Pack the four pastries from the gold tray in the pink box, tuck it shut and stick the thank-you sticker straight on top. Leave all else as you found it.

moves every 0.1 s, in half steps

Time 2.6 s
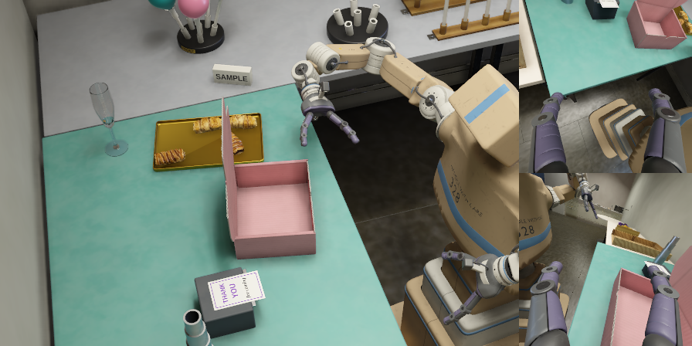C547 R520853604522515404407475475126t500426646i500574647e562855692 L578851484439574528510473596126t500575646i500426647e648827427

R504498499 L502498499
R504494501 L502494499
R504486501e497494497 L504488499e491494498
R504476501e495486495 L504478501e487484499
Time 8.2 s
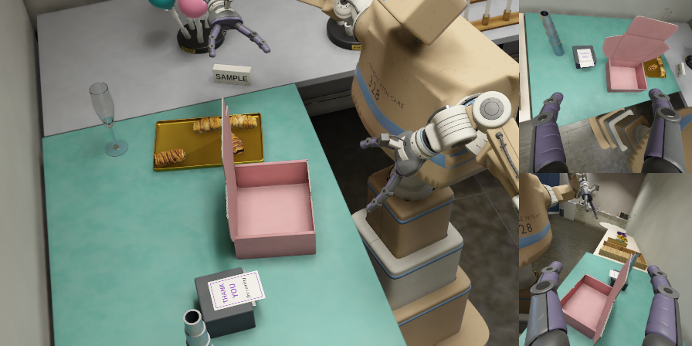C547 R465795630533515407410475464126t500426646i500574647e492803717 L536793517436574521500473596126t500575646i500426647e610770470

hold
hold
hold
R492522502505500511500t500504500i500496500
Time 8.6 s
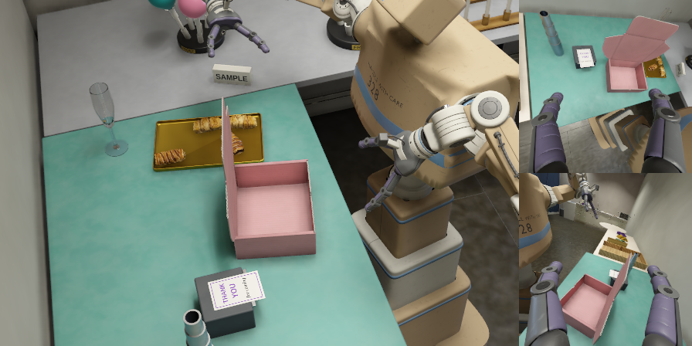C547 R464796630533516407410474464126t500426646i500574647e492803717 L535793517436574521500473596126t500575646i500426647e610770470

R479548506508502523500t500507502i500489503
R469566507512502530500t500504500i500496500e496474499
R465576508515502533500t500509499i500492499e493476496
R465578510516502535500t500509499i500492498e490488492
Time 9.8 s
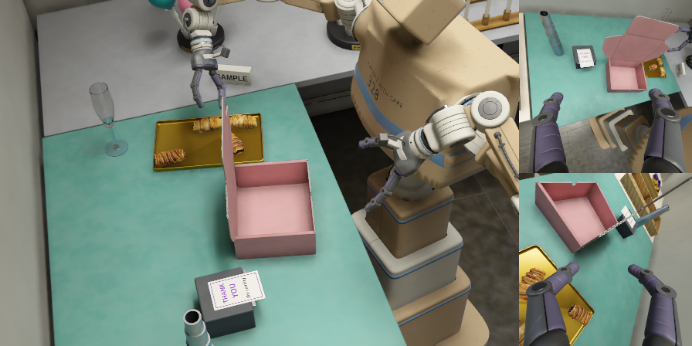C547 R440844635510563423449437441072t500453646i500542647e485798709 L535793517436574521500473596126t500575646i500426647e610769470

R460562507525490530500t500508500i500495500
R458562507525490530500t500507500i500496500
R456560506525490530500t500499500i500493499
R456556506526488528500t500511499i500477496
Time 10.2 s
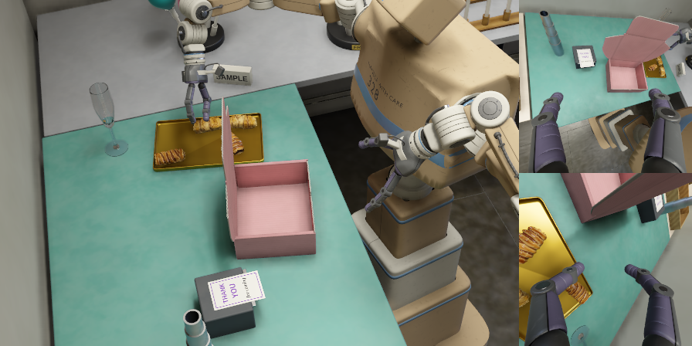C547 R430859637501577437468440427061t500458646i500536646e480799703 L535793517436574521500473596126t500575646i500426647e610769470

R457554508526488528500t500505499i500493499
R458548507526488526500t500516498i500486497
R460544507526488526500t500497501i500512502
R464536504528488526500
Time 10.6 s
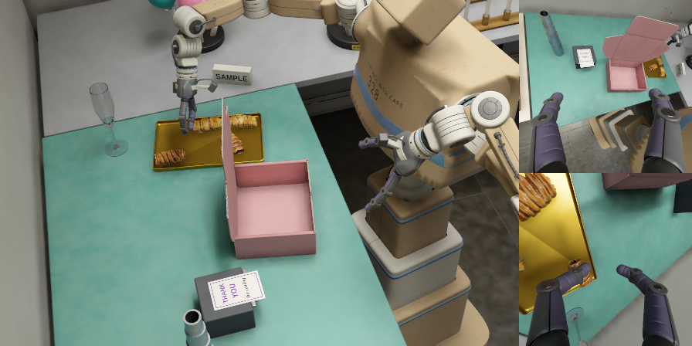C547 R420870639491587452486451414043t500468646i500528645e476800695 L535793517436574521500473596126t500575646i500426647e610769470

R466530505527486524500t500492501
R468528505529486523500t500497500
R470524504529486523500
R474520503529486521500
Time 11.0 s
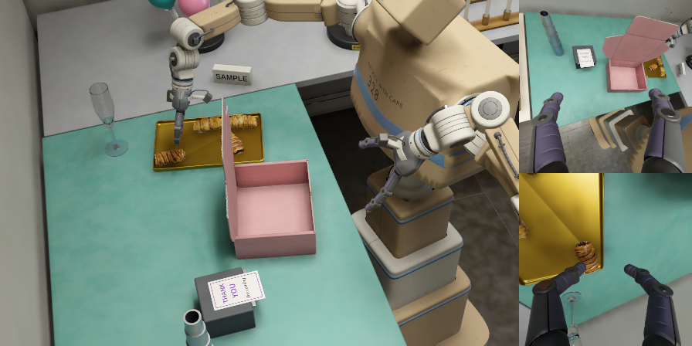C547 R413877640480593469504469405058t500462646i500537647e474800688 L535793517436574521500473596126t500575646i500426647e610769470

R474520505531484521500 L502498501
R474520505531484521500
R476522503530484519500
R480526501527488513500
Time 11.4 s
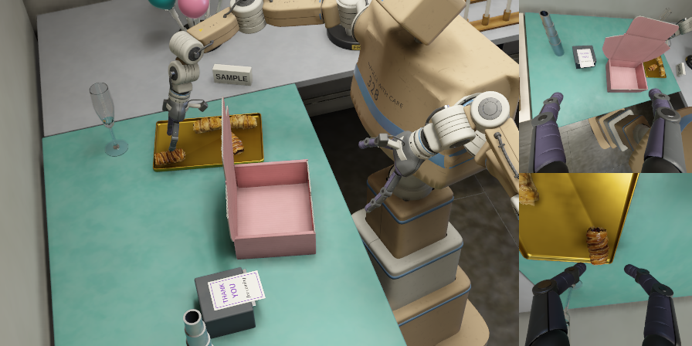C547 R406882641470594487518492402058t500462646i500537647e472801680 L535793517436574521500473596126t500575646i500426647e610769470

R486528502520490511500
R494518502510494508500
hold
R502498501
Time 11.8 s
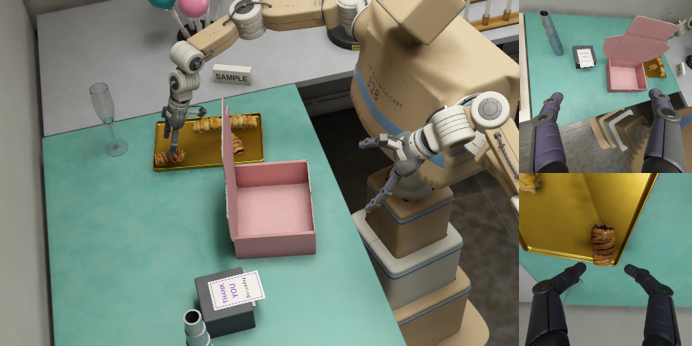C547 R404886642466594493522500402058t500462646i500537647e471802676 L535793517436574521500473596126t500575646i500426647e610769470

hold
R502500501t500501500i500499500
R501514504t500504499i500495499
R500530506t500505500i500495500
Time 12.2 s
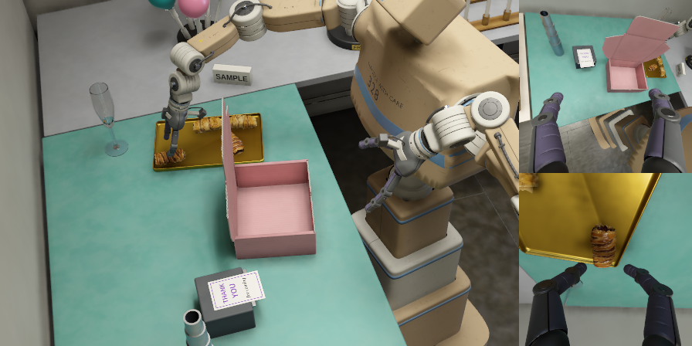C547 R404888642467594492522500402053t500464646i500535646e471803675 L535793517436574521500473596126t500575646i500426647e610769470

R501540510t500501500i500498500
R500540508500498500500t500503500i500495500
R502536506t500501500i500499500
R503528503t500504499i500495499
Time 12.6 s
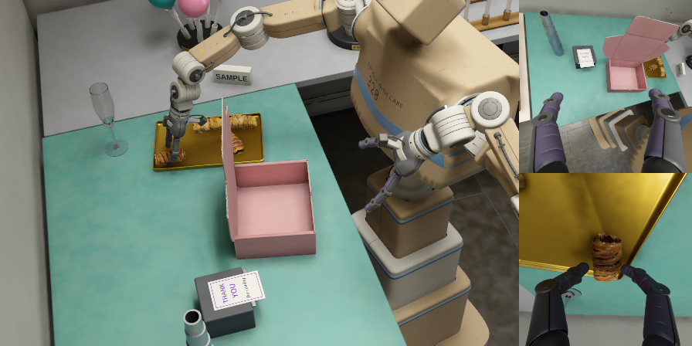C547 R404897644467594492522500403047t500467646i500531646e472808672 L535793517436574521500473596126t500575646i500426647e610769470

R504518505t500501500i500501500
R502510508i500501500
R502508508
R503508503
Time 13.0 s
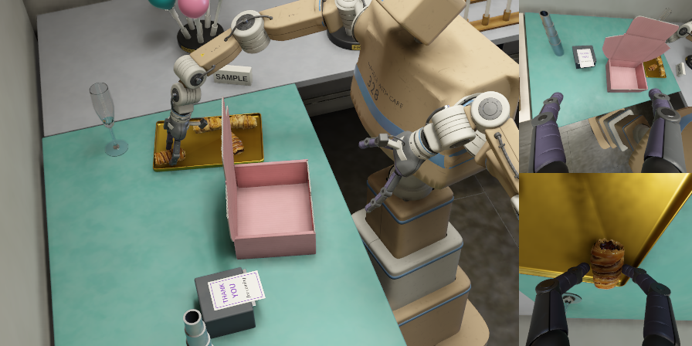C547 R404900645467594492523500403047t500468646i500532646e472810671 L535793517436574521500473596126t500575646i500426647e610769470

R502504501
hold
hold
Rt500506500i500495500
Rt500501500i500498500
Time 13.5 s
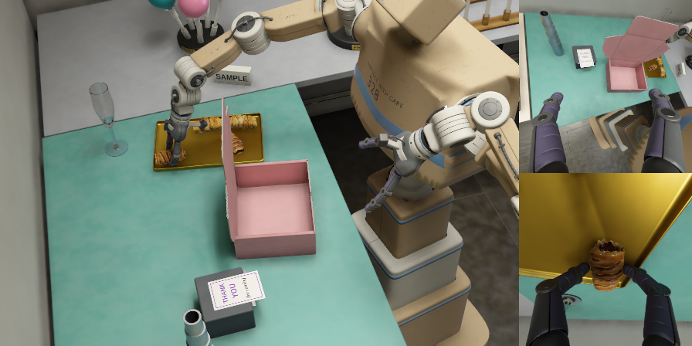C547 R403901644467594492523500403046t500469646i500531646e472811670 L535793517436574521500473596126t500575646i500426647e610769470

Rt500503500i500495500
Rt500503499i500495499
hold
Ri500496499
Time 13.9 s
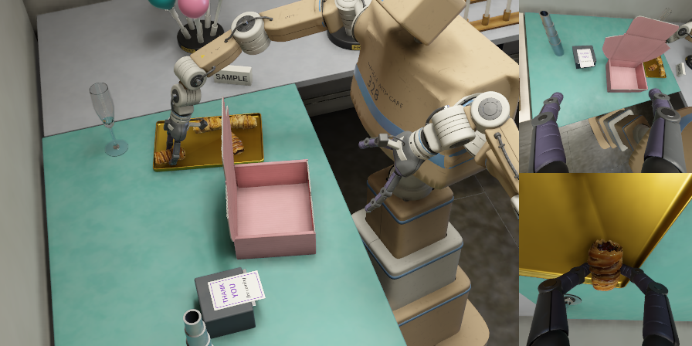C547 R403901644467594492522500403037t500473645i500526646e472811670 L535793517436574521500473596126t500575646i500426647e610769470

Rt500502500i500496500
hold
Rt500502500
Rt500503500i500497500
hold
R507496502t500503500i500496499
R507494502
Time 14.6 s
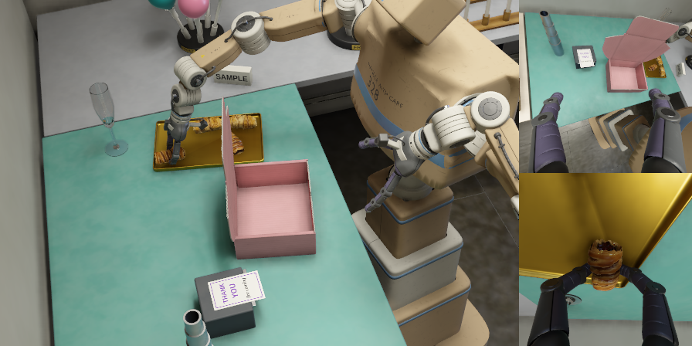C547 R404901644467594492523500403033t500475646i500524646e472811670 L535793517436574521500473596126t500575646i500426647e610769470

Rt500503499i500496499
hold
hold
Rt500502500
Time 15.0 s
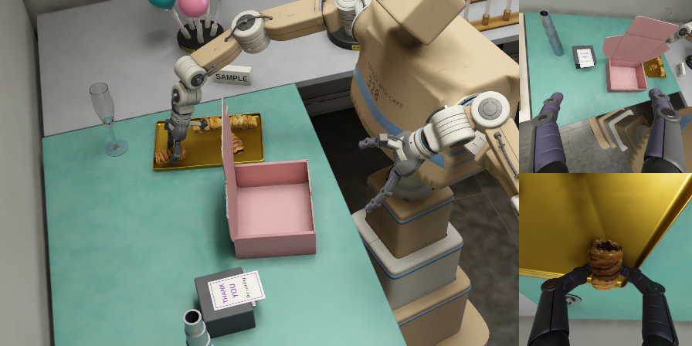C547 R404900645467594492523500403030t500476645i500523646e472811671 L535793517436574521500473596126t500575646i500426647e610769470

hold
hold
R505474503i500496500
R509448504t500503500
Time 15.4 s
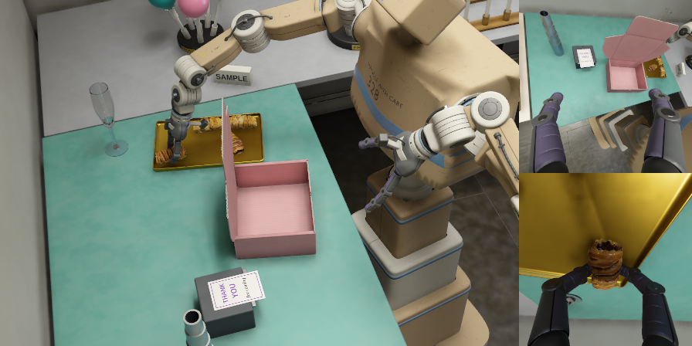C547 R404899645467594492522500403030t500476646i500523646e472810672 L535793517436574521500473596126t500575646i500426647e610769470

R522424506504498499500e497450542
R540410510506496498500t500503499i500496499
R562410514508494498500t500504499i500495499
R580422517511494495500
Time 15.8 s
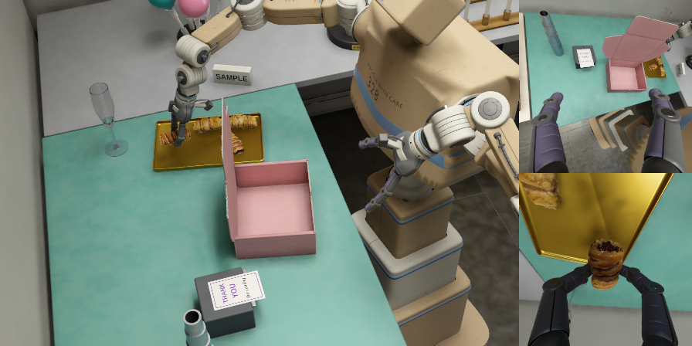C547 R411882647467594495525503403028t500477646i500522646e473799685 L535793517436574521500473596126t500575646i500426647e610770470

R592436518513492494500
R598448517513492494500e511458539
R606460514512490492500e509448526 Le496502499
R611470513514490490500e508448514
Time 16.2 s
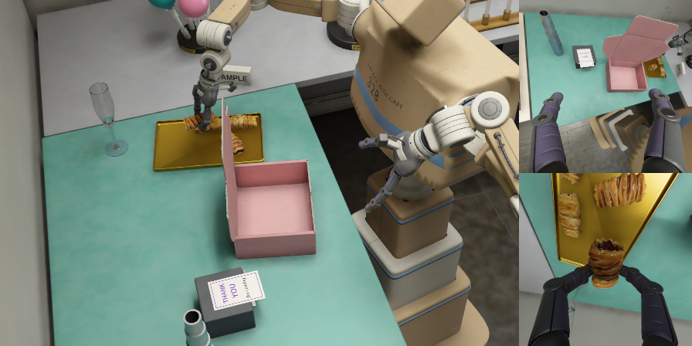C547 R432870650469595501531511406026t500478646i500521646e476790695 L535793517437574521500473596126t500575646i500426647e610770470

R611476505512490490500i500496499e504448501
R612482494510490491500e499452488
R607488475508490492500e490452463
R602494455504488493500e485444438
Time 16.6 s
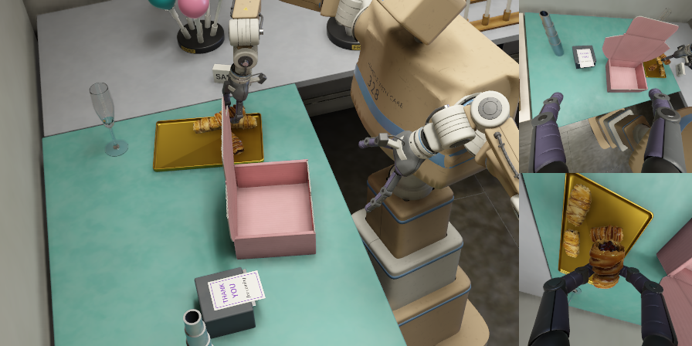C547 R454867649473596505539516409026t500478646i500521646e476780693 L535793517436574521500473596126t500575646i500426647e610769470

R593500437500490492500e483446417
R583504423494492493500e485462407
R575508417493492496500
R572508414491492496500
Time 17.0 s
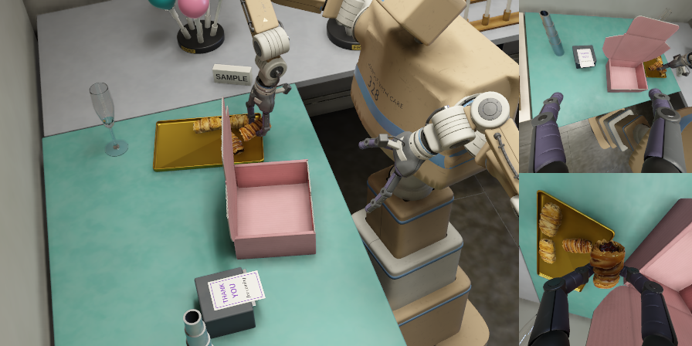C547 R472868633476597501545512412026t500478646i500521646e473772674 L535793517436574521500473596126t500575646i500426647e610770470

R557508407489494497500
R541508401489494499500
R523508394490494501500
R504508395490496501500
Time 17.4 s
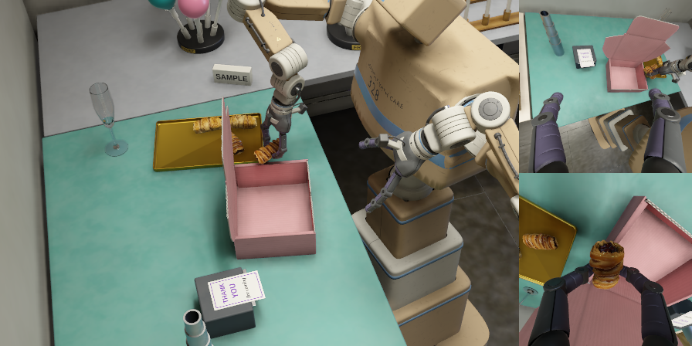C547 R481870611476597494549506413026t500478646i500521646e473774653 L535793517436574521500473596126t500575646i500426647e610770470

R488512395488496503500e512516432
R477516401491496505500
R475516418493496504500
R479516439493496504500i500496499
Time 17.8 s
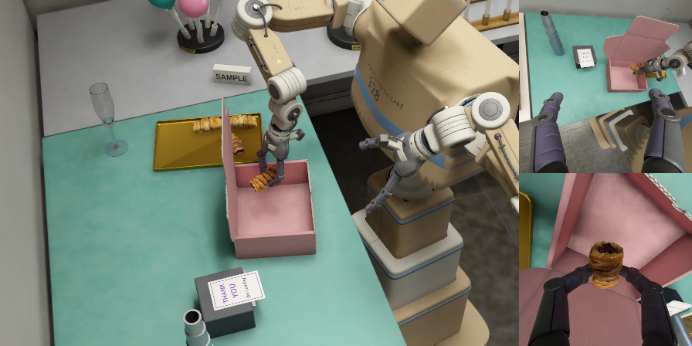C547 R478873590475596488551503414026t500478646i500521646e476778639 L535793516436574521500473596126t500575646i500426647e610770470

R485508467
hold
hold
hold
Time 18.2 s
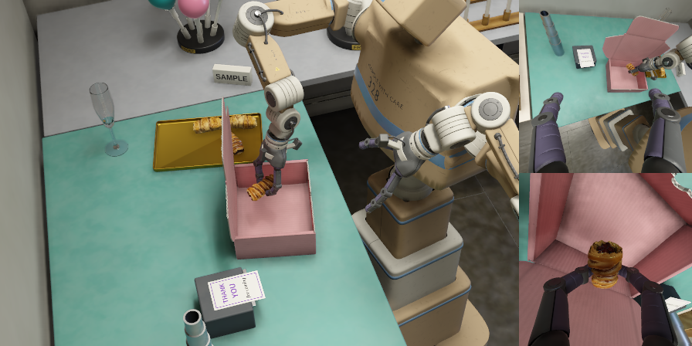C547 R476875585474595486552501415026t500478646i500521646e476780637 L535793517436574521500473596126t500575646i500426647e610769470

hold
hold
R499498504
R497500505
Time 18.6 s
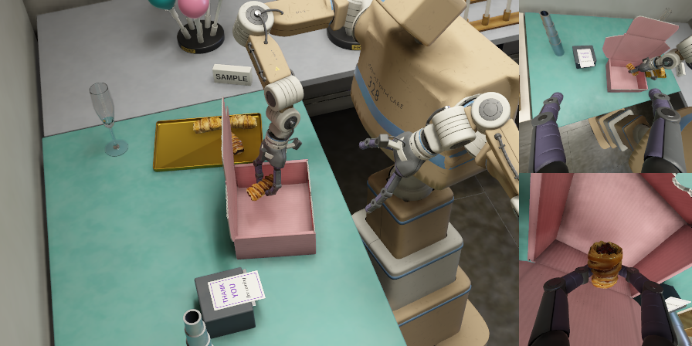C547 R476875585474595485552501415026t500478646i500521646e476780637 L535793517436574521500473596126t500575646i500426647e610770470

hold
hold
hold
hold
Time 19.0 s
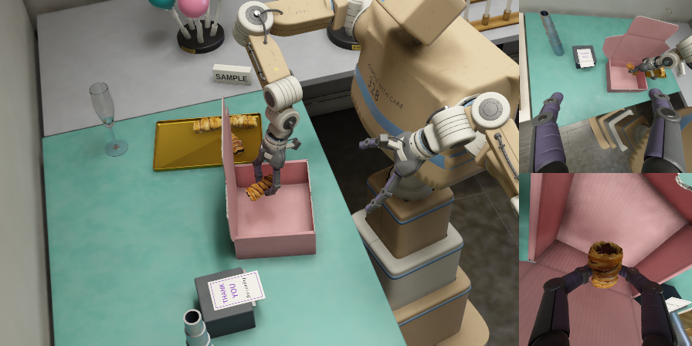C547 R475875585474595485552501415025t500478646i500521646e476780637 L535793517436574521500473596126t500575646i500426647e610770470

hold
hold
hold
hold
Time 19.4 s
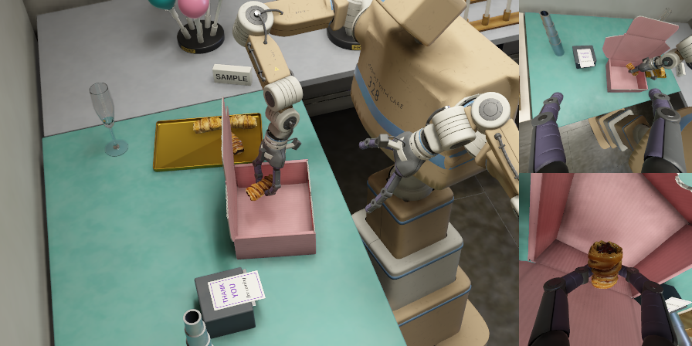C547 R475875585474595485552501415025t500478646i500521646e476780637 L535793517436574521500473596126t500575646i500426647e610770470

hold
hold
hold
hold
